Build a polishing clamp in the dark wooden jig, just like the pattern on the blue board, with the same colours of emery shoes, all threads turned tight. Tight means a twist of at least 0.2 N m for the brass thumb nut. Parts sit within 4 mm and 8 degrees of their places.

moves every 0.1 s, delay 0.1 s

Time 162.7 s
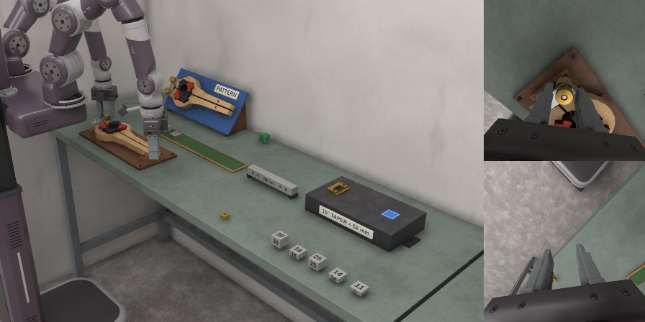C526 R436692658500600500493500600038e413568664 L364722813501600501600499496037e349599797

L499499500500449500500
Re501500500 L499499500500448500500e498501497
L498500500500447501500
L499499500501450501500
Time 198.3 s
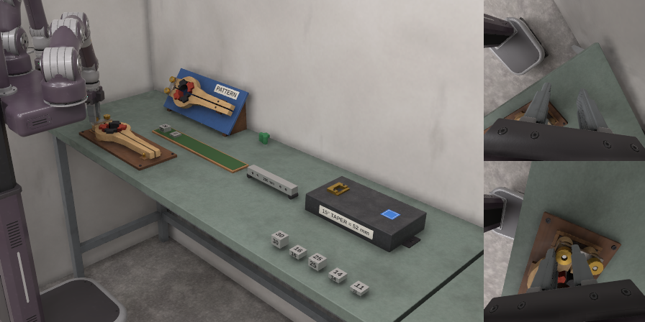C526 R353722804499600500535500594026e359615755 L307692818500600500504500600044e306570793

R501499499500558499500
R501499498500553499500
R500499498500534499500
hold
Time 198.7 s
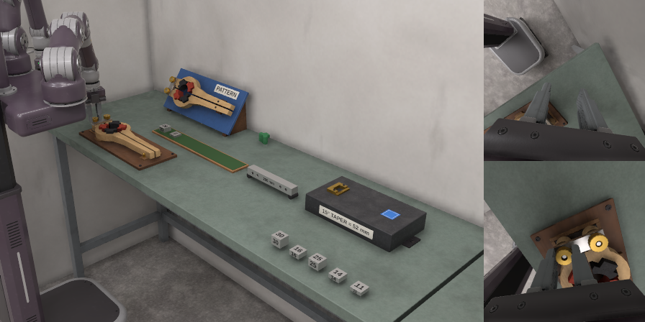C526 R353722804499600500591501542026e359614755 L307692818500600500504500600044e306570793

R500499498500502500500
hold
hold
R500499498500487500511
R500499498500473500500
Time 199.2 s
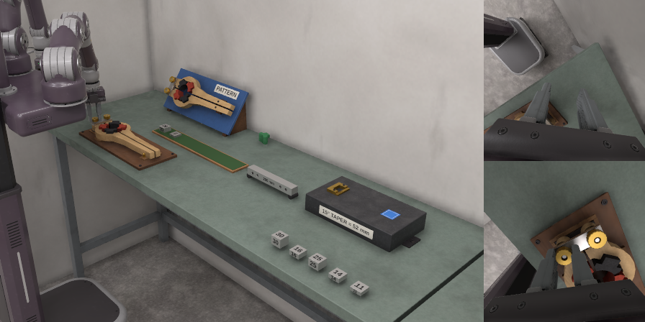C526 R353722804499600500593500537026e359614755 L307692818500600500504500600044e306570792

R500498499500459500500
R500498499500448500500
R500499499500443501500
R500499499500443501500
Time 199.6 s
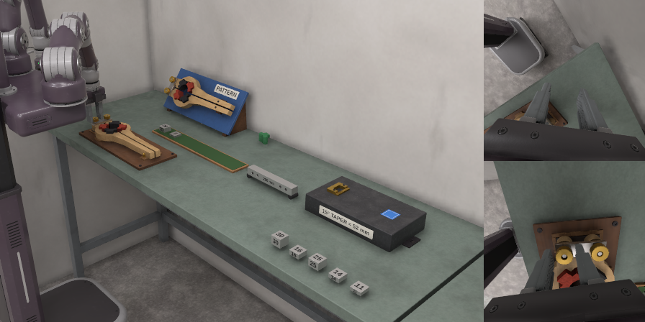C526 R353722804500600500559500581037e359614755 L307692818500600500504500600044e306570793

R500499499500443501500
R500499499500443500500
R500499498500442500500
R500499498500442500500
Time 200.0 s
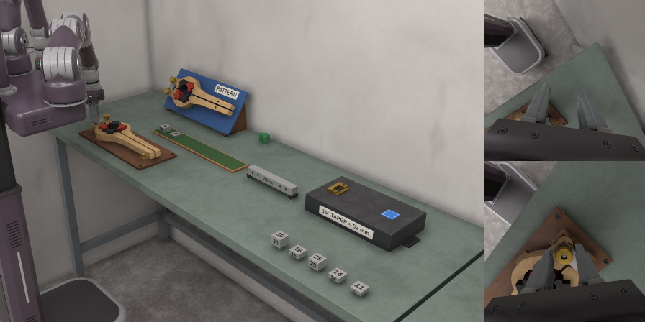C526 R353722804500600500469500595037e359615755 L307692818500600500504500600044e306570793

R500499499500443501500
R500499499500443501500
R500499499500442500500
R500499498500442500500
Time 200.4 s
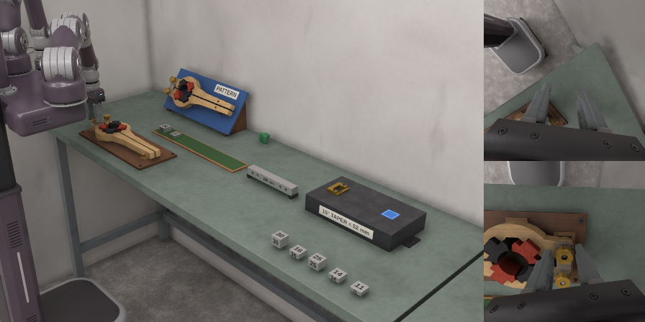C526 R353722804499600500413500549037e359615755 L307692818500600500504500600044e306570793

R500499498500442500500
R500499499500443500500
R500499499500443500500
R500499499500443500500
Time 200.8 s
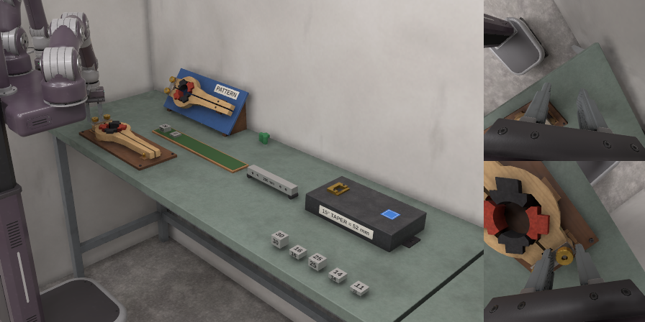C526 R353722804500600500406500466037e359615755 L307692818500600500504500600044e306570793

R500499499500442500500
R500499499500442500500
R500499498500442500500
R500499498500443500500
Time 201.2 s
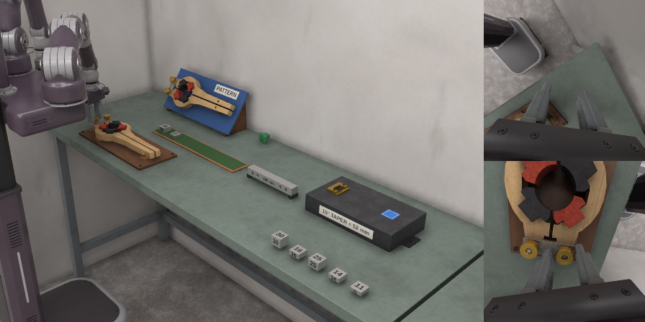C526 R353722804500600500463500407037e358615755 L307692818500600500504500600044e306570793

R500499499500443500500
R500499499500442500500
R500499498500442500500
R500499498500443500500
